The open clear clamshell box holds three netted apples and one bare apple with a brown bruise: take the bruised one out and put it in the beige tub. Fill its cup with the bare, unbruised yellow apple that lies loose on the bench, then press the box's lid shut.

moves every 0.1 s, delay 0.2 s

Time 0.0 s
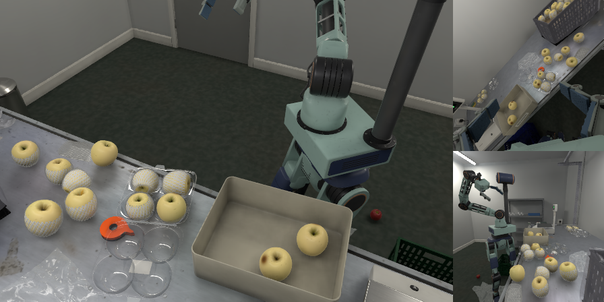C543 R495595480459562433440538571138e584608557

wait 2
R499500499
R497500499501501500500
R496500498502502501500
R494500497503503501500
R492500496504504501500
R490500496504505502500
R490500495505506502500
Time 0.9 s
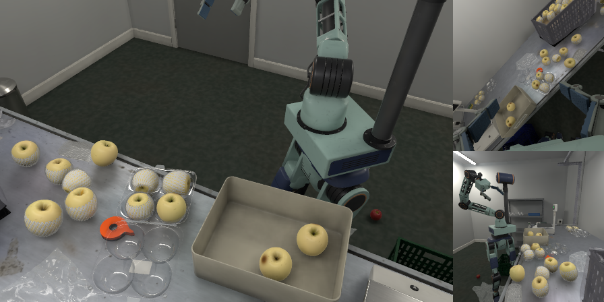C543 R493595479457564436443535574138e584604555

R488500495506506502500e507479490
R486500494507506503500e507476488
R484501493507507504500e506476487
R483501493507507504500e505476486
R482502493508507504500e504473483
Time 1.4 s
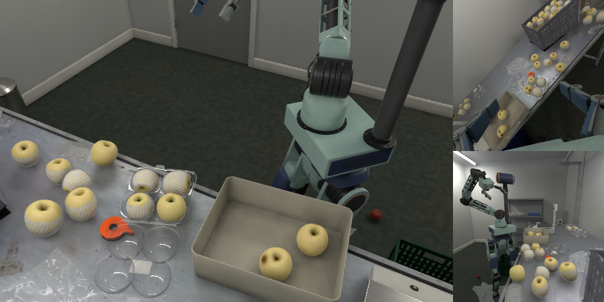C543 R487595476448568449450524583138e586593550

R481503492509507505500e504472481
R480503491510507506500e504471478
R479504490511506506500e503470475
R479506489511505506500e501470473
R478508489511505506500e501469470
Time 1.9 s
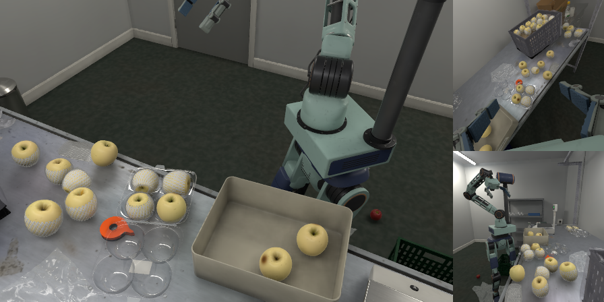C543 R477596472437570466459508591138e588581542

R479510488511504506500e499470468
R478513487512503506500e497471465
R478516486513502506500e495472462
R479520485513500505500e493473460
R480523484512499504500e491475458
